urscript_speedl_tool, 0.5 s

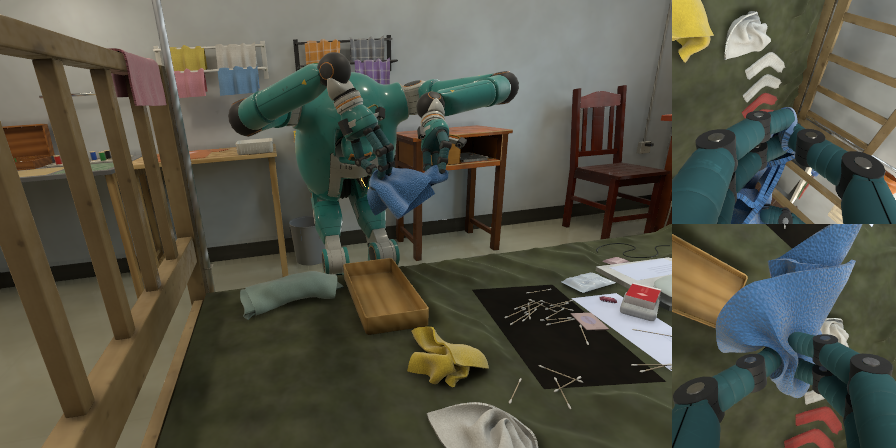R 86 165 822, 37 91 -17, 57 -36 -74, 4, tips 0 -10 144, 12 11 147, -12 11 147. L 223 173 842, -9 55 -83, 26 -79 -56, 0, tips 0 6 145, 12 0 146, -12 -2 146. Base. Camera 597, -2 32 95, 100 6 0

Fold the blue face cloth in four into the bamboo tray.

speedl(in_tool([-0.012, -0.005, 0.026, -0.08, 0.06, 0.06]), a=5) # right
rq_move(181) # right
set_thumb([0.000, -0.033, 0.002]) # right
set_index([0.000, 0.031, 0.002]) # right
set_middle([0.000, 0.033, 0.002]) # right
speedl(in_tool([0.004, 0.015, -0.002, 0.00, 0.32, 0.53]), a=5) # left
rq_move(255) # left
set_thumb([0.000, 0.000, 0.000]) # left
set_index([0.000, 0.000, 0.000]) # left
set_middle([0.000, 0.000, 0.000]) # left
set_base([0.000, 0.000, 0.000])
